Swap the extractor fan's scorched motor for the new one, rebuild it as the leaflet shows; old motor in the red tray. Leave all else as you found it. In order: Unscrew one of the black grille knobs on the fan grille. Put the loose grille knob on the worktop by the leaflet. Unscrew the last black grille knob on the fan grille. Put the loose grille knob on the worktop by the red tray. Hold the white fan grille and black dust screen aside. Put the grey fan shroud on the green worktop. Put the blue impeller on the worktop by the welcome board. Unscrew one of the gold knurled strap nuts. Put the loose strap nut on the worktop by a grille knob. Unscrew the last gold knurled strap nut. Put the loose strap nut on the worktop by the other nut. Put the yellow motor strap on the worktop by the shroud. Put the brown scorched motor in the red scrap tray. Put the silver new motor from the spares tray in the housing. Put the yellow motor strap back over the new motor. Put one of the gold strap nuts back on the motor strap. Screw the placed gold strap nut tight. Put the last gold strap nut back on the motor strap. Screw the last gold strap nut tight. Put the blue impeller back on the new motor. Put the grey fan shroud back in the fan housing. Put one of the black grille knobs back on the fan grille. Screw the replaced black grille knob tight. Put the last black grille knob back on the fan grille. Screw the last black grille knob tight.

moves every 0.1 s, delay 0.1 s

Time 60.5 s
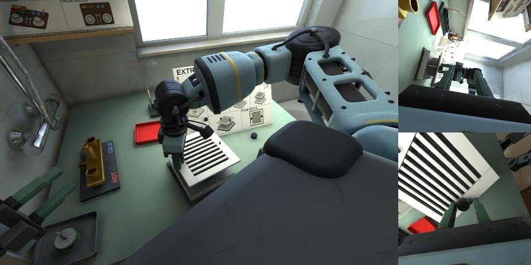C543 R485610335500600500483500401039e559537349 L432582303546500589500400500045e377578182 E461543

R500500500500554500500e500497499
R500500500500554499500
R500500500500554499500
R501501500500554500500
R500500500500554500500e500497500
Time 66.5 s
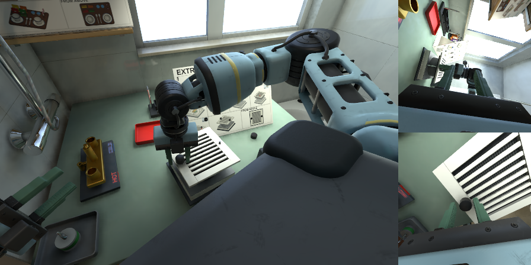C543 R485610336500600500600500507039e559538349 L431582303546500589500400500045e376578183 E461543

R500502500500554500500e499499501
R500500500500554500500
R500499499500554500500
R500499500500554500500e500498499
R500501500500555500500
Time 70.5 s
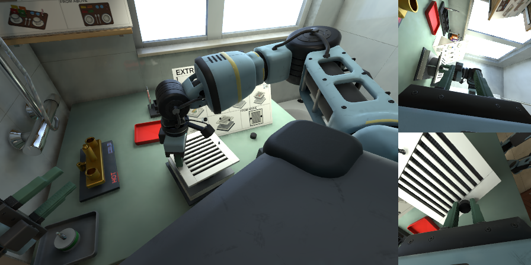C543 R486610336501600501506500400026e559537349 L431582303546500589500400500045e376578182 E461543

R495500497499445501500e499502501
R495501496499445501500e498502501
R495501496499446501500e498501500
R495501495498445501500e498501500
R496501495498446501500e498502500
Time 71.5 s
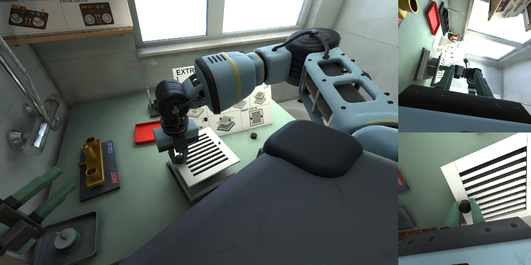C543 R485610336500600501588500548026e559538348 L431582303546500589500400500045e376577182 E461543

R499501495499445500500e497501500
R500501495499449499500
R500501496499469499500
R500501496499488500500
hold
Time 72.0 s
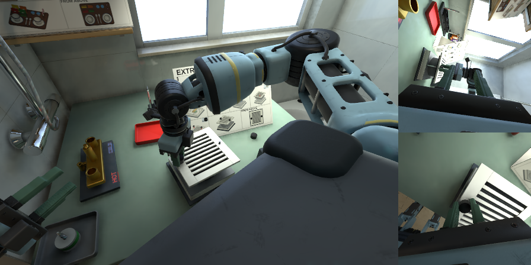C543 R485610336500600501528499596026e559538349 L431582303546500589500400500045e376577182 E461543

hold
R501501497499501500514
hold
hold
hold
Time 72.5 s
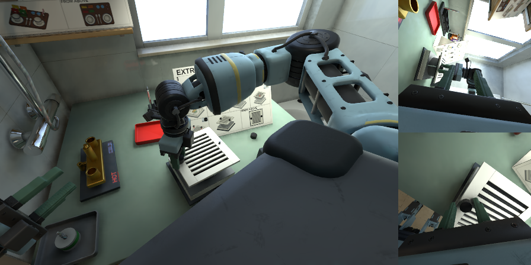C543 R485610335499600500527500596040e559538349 L431582303546500589500400500045e376577183 E461543

R500500500500501500500
R500499500500508500500
R500497500500518499500
R500498500500533499500
R499499500500545500500e499497500
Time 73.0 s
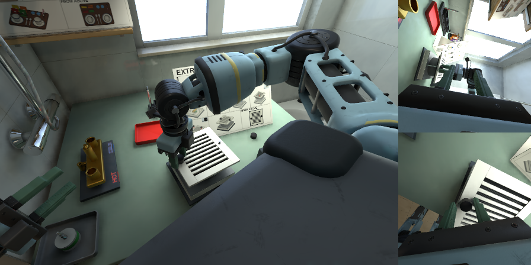C543 R485609335500600500545500589040e559538349 L431582303546500589500400500045e376577183 E461543

R500500500500551500500
R500500500500552500500
R500500500500553500500e500499500
R500500500500553500500
R500500500500553500500
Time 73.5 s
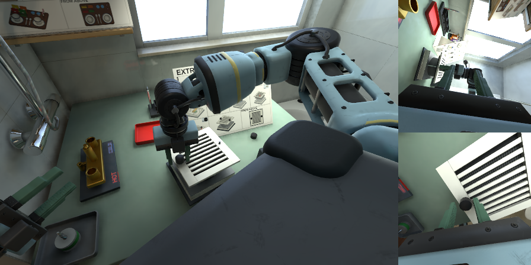C543 R485609335500600500599500515040e559537349 L431582303546500589500400500045e376578182 E461543

R500501500500552500500e500499500
R500500500500552500500
R500500500500552500500
R500500499500553500500e500498500
R500500500500553500500
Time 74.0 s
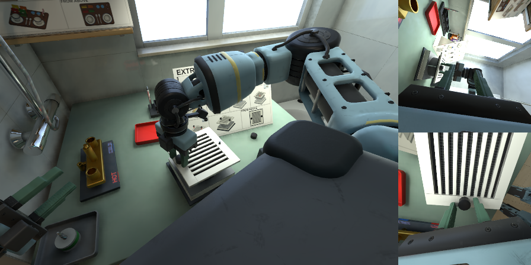C543 R485609335500600500568500427040e559537349 L431582303546500589500400500045e377578182 E461543

R500500500500553500500
R500500500500552500500e500498500
R500500500500552500500
R500500500500553500500
R500500500500553500500e500498499
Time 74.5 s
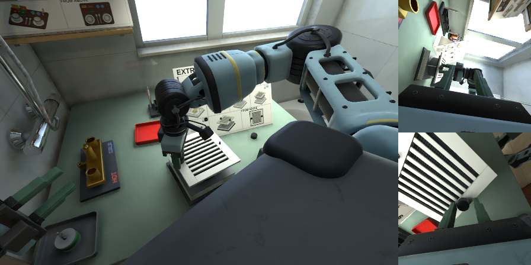C543 R485609335500600500477500403040e559536349 L432582303546500589500400500045e377578182 E461543

R500500500500552500500
R500500500500553500500
R500501500499552499500
R500500500500553499500e499497500
R500500500500553500500
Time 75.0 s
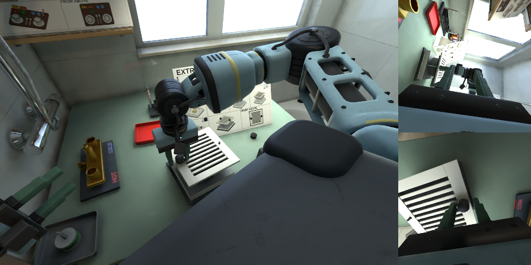C543 R485609336500600500406500465040e559537349 L431582303546500589500400500045e376577183 E461543

R500500500500552500500
R500500500500552500500e499498500
R500500500500552499500
R500500500500550499500
R500500500500532500500
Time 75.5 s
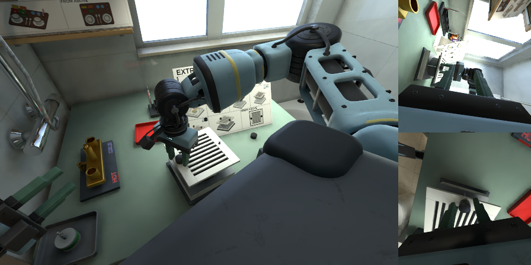C543 R485609335500600500418500558040e559535349 L431582303546500589500400500045e376578182 E461543

hold
hold
R500500500500500500460
hold
hold
